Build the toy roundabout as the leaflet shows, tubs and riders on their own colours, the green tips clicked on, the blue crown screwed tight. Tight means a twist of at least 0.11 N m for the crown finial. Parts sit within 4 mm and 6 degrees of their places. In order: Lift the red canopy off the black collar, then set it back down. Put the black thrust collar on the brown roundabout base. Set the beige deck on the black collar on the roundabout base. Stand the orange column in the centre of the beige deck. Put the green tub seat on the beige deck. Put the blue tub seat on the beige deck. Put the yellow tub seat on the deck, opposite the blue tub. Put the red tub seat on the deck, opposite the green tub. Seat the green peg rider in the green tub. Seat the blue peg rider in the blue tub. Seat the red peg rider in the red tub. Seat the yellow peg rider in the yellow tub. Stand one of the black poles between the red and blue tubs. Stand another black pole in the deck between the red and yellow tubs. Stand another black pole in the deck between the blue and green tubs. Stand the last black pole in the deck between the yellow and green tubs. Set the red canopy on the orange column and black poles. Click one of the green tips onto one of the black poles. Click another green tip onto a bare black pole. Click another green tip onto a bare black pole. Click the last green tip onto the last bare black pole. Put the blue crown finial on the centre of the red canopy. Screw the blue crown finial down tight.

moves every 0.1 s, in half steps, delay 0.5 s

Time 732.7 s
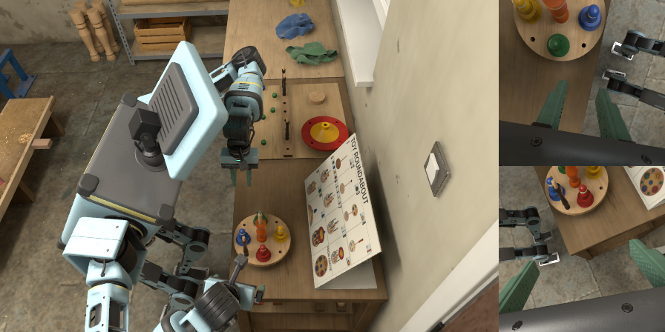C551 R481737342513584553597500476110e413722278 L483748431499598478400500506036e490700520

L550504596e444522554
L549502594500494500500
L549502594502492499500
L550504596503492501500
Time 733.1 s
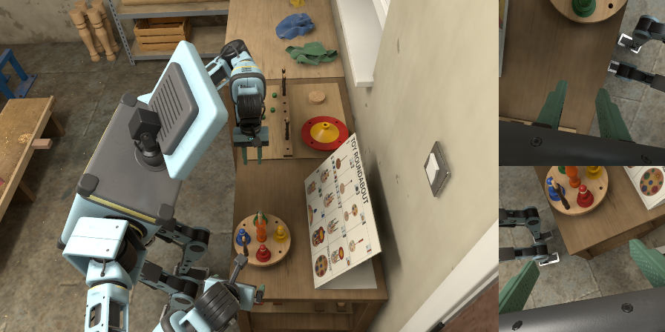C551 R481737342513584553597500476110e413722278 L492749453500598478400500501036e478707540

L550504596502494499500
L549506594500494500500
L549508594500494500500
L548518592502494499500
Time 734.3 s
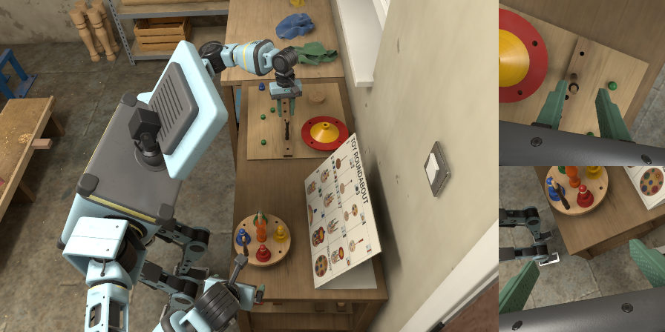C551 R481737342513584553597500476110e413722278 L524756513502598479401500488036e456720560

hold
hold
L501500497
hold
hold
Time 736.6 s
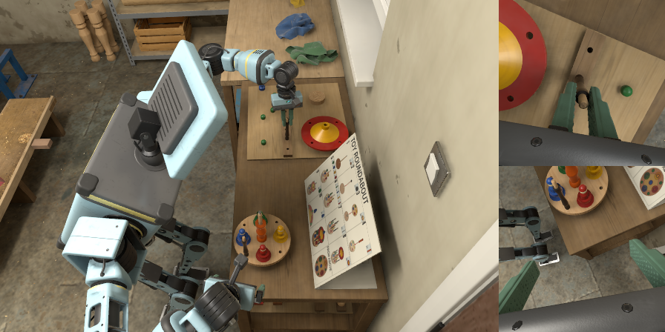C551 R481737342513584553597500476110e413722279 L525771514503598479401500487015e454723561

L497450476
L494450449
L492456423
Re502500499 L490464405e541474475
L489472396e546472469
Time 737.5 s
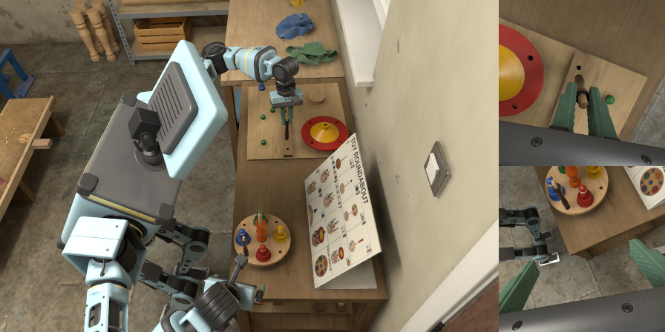C551 R481737342513584552597500476110e413722279 L524757501503598480401500487015e459720558

L489482396e554476440
L489482396e553474434
L488482394e550472429
L489482396e547474424
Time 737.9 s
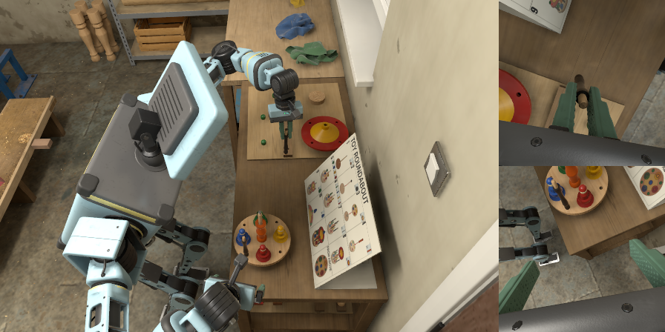C551 R481737342513584552597500476110e414722279 L521752478503598480401500487015e470714550

L489482396e541474422
L489482396e539476415
L489482396e534478411
L490482393e527476408
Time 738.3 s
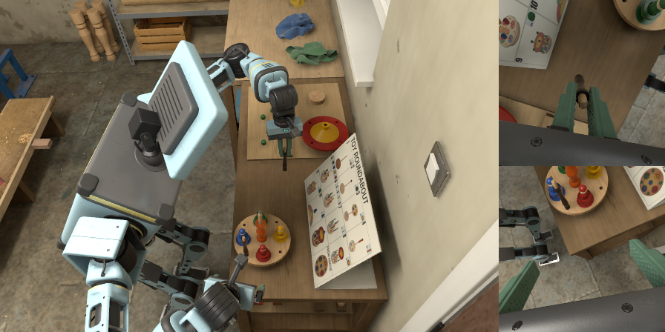C551 R481737342513584552597500476110e413722279 L518748455503598480401500487015e482709537

L490482393e522480404
L488486394e517484402
L489494396e511488401
L489508396e506494404
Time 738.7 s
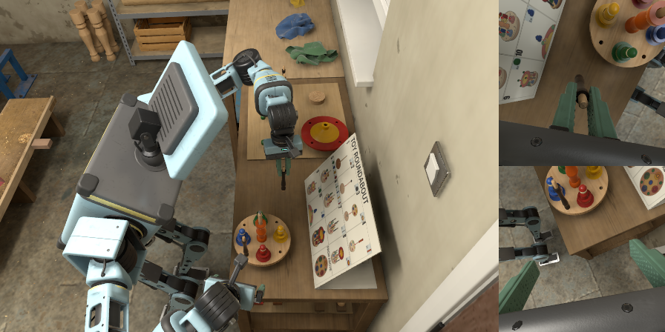C551 R481737342513584552597500476110e413722279 L516744431503598480401500487015e492703519

L491528402e505510410
L492556423e507526427
L495574447e507532451
L497568473
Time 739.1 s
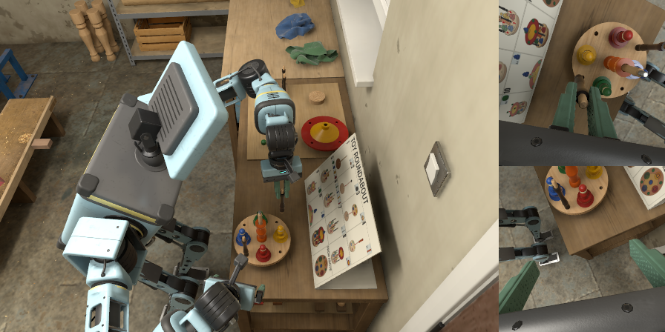C551 R481737342513584552597500476110e414722279 L513741408503598480401500487015e497699497

L499552491
L499530498
hold
hold
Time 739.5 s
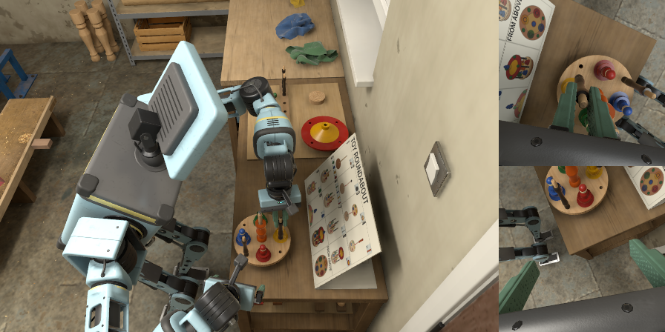C551 R481737342513584552597500476110e414722279 L510750388503598480401500487015e498700478

hold
hold
hold
L501500502
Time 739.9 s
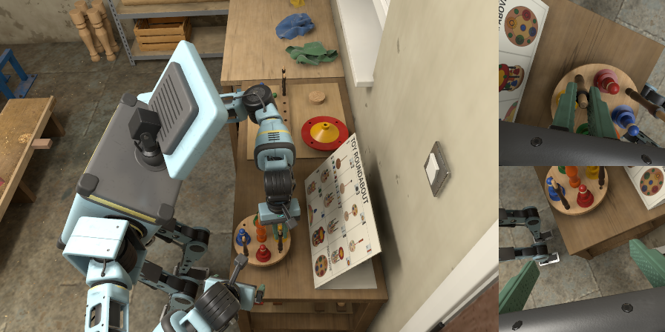C551 R481737342513584552597500476110e413722279 L510759386503598479401500487015e499706475

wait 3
L500508500
L500516500501500502500
L500518500
L500516500
L500516500
L500518500
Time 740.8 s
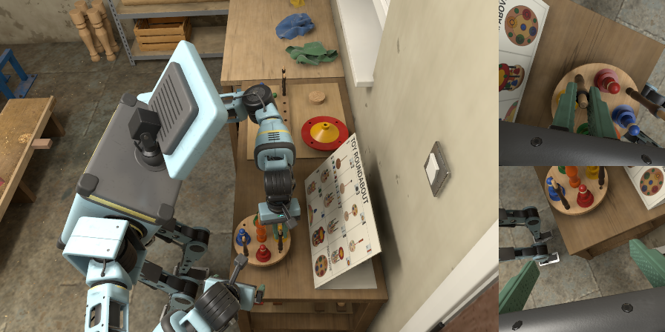C551 R481737342513584553597500476110e413722279 L510759386503598479401500487015e499706475

hold
hold
L500500500
hold
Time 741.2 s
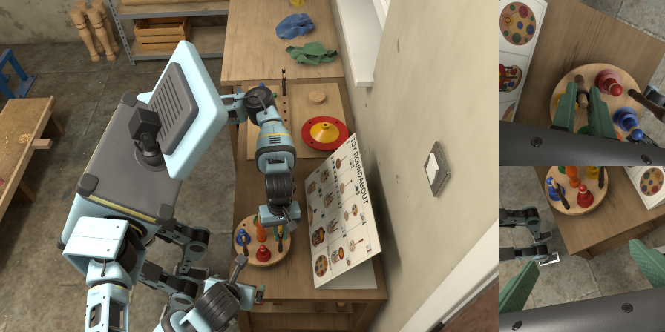C551 R481737342513584553597500476110e413722279 L510763386502598479401500488015e500708475

hold
hold
hold
hold
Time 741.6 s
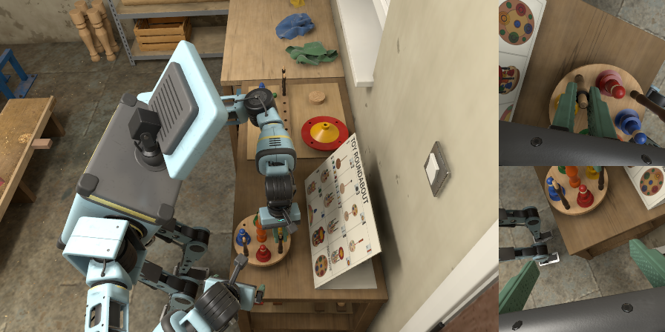C551 R481737342513584553597500476110e413722279 L510765386502598480401500487015e500709475

hold
L500500500500500500521
hold
hold
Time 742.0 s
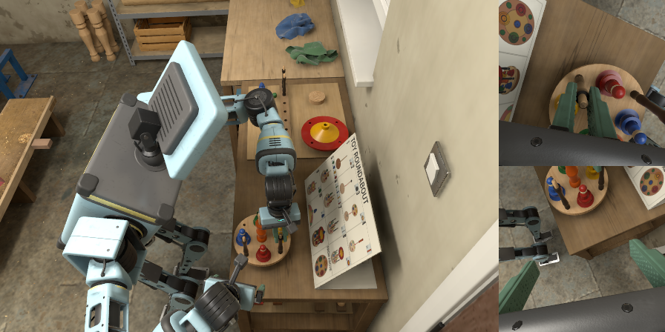C551 R481737342513584553597500476110e413722279 L510765386502598480401500488015e500709475

hold
L500492500
L500474500
L500458500e494476499
L500450500e493472500
L502450511e493472511
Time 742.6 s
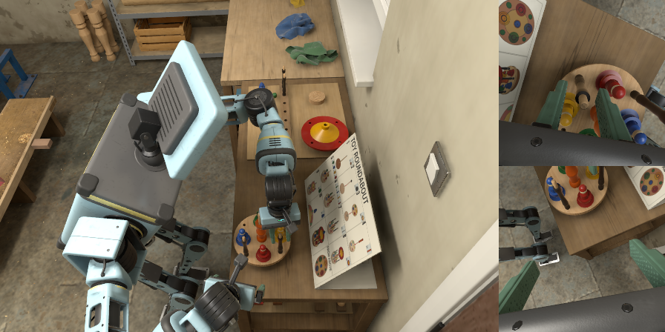C551 R481737342513584553597500476110e413722279 L510765386502598480401500488036e500709475

L502456534
L505464561500498500500
L506476586500494500500
L507486602500492500500e495494598
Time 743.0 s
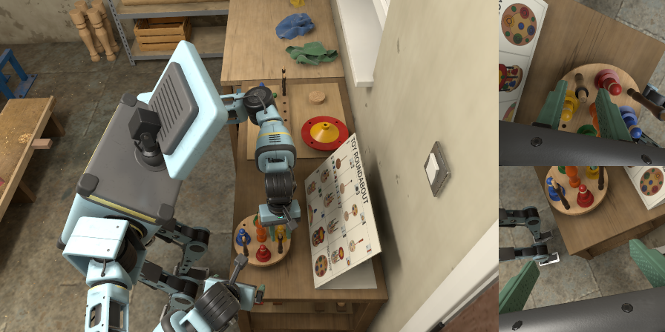C551 R481737342513584553597500476110e413722279 L510760386502598479401500488036e499707475

L507494606500488500500e488496602
L507498606500486500500e483502600
L507502606501486502500e476502598
L507502606501488502500
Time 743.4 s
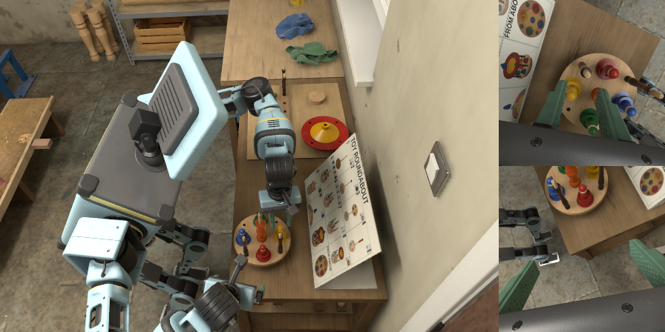C551 R481737342513584553597500476110e414722279 L511750393503598479401500487036e498702482

L507502606501488502500
L509502605500486500500
L507504606502486499500e454512585
L507504606503486501500e449512581
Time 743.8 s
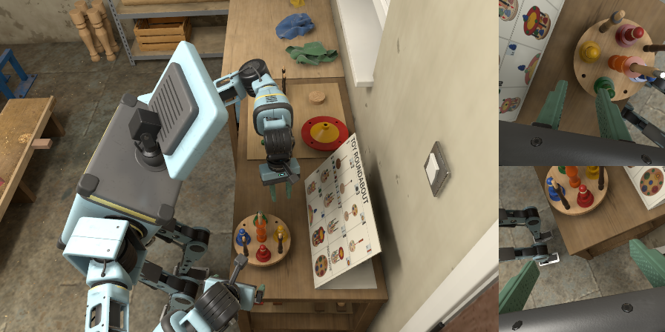C551 R481737342513584553597500476110e413722279 L513748416505598479402500478036e496701504

L507502606501486502500e448520575
L507502606501488502500e445520570
L509502605500488500500
L508502603500486500500
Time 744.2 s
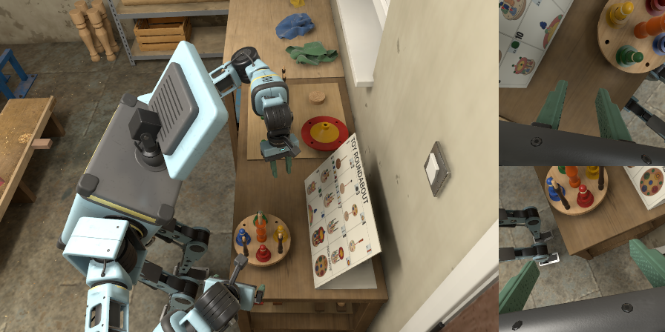C551 R481737342513584553597500476110e413722279 L515748440507598479405500469036e489704525

L506502605502486499500
L507502606502486499500
L509502605500486500500
L509502605501486502500
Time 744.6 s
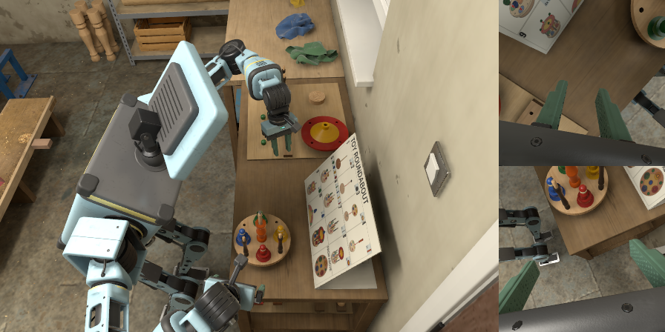C551 R481737342513584553597500476110e413722278 L517749464508598481409500459036e477708542

L509502605503486501500
L509502605502486499500
L507502606500488500500
L507502606500488500500
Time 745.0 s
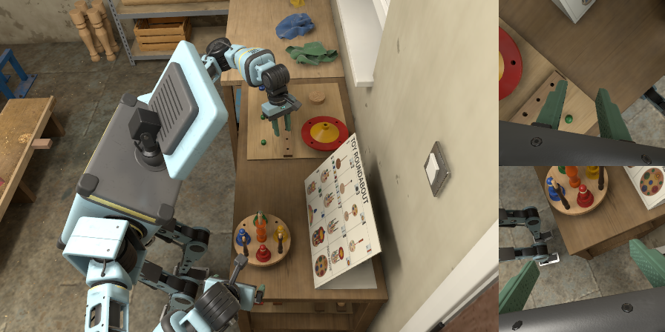C551 R481737342513584553597500476110e413722278 L519749487511598481414500450036e464714555

L509502605502486499500
L509502605502486499500
L509502605500486500500
L510502607500486500500
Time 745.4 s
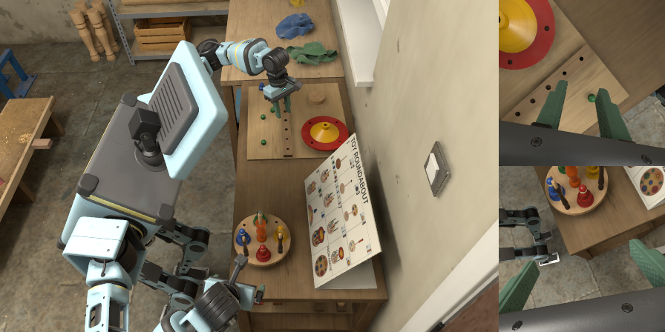C551 R481737342513584553597500476110e413722278 L521750511513598483419500441036e452719561

L507504606503486501500
L507504606503486501500
L509506605502486499500
L510512602502490499500
